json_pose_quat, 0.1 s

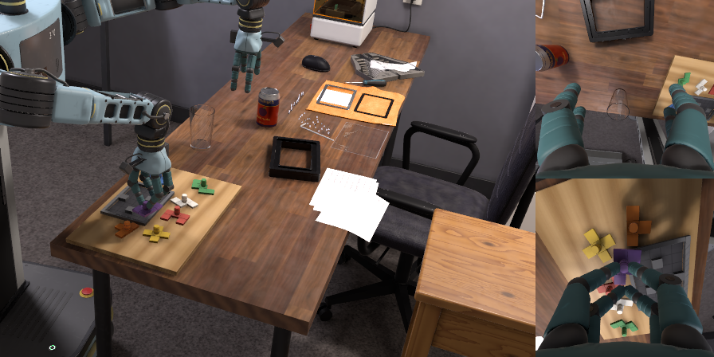R 433 -150 827, 1 -1 -100, -92 39 -1, 7, tips 19 -12 131, 19 11 131, -19 6 130, -19 -6 130. L 561 247 990, 0 0 -100, 0 -100 0, 112, tips 19 66 131, 19 -66 131, -19 -66 131, -19 66 131. Base. Camera 839 -1372 1659, -10 85 -51, 98 17 9
{"right": {"position": [0.433, -0.150, 0.827], "rotation": [0.001, -0.554, 0.833, -0.004], "gripper": 0.007, "thumb": [0.019, -0.012, 0.131], "index": [0.019, 0.011, 0.131], "middle": [-0.019, 0.006, 0.130], "ring": [-0.019, -0.006, 0.130]}, "left": {"position": [0.561, 0.247, 0.990], "rotation": [0.000, -1.000, 0.000, 0.001], "gripper": 0.112, "thumb": [0.019, 0.066, 0.131], "index": [0.019, -0.066, 0.131], "middle": [-0.019, -0.066, 0.131], "ring": [-0.019, 0.066, 0.131]}, "base": [0.000, 0.000, 0.000]}

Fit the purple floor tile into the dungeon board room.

{"right": {"position": [0.412, -0.124, 0.824], "rotation": [-0.002, -0.657, 0.753, 0.002], "gripper": 0.000, "thumb": [0.019, -0.003, 0.128], "index": [0.019, -0.004, 0.125], "middle": [-0.019, -0.005, 0.125], "ring": [-0.019, 0.005, 0.125]}, "left": {"rotation": [0.001, -1.000, 0.000, 0.001]}}
